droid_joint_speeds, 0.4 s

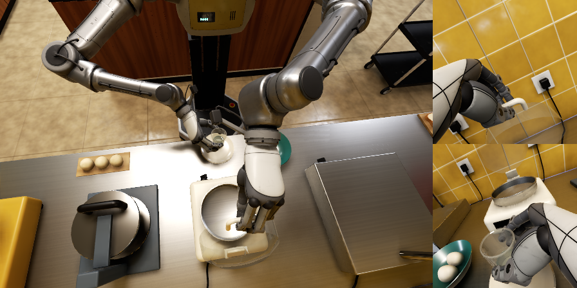R joints 49 59 -64 122 -164 40 -49, 573 -57 102, 18 81 -55, 98 -21 0, 42, tips 14 20 134, 26 77 135, 7 79 135, -11 47 60. L joints 106 27 -91 54 -122 40 -105, 881 -70 360, 48 -22 -85, -87 0 -49, 5, tips 17 -43 134, 26 -65 135, 7 -62 135, -11 -44 66. Torso joints 762. Camera 913 -144 778, -43 10 -90, 15 99 4

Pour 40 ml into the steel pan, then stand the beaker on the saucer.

[-0.28, -0.11, 0.21, -0.11, 0.02, -0.08, -0.27, 0.74, 0.000, -0.002, 0.000, 0.000, 0.000, 0.000, 0.000, 0.000, 0.000, 0.000, 0.000, 0.000, 0.00, 0.00, 0.00, 0.00, 0.00, 0.00, 0.00, 1.00, 0.000, 0.000, 0.000, 0.000, 0.000, 0.000, 0.000, 0.000, 0.000, 0.000, 0.000, 0.000, 0.000]
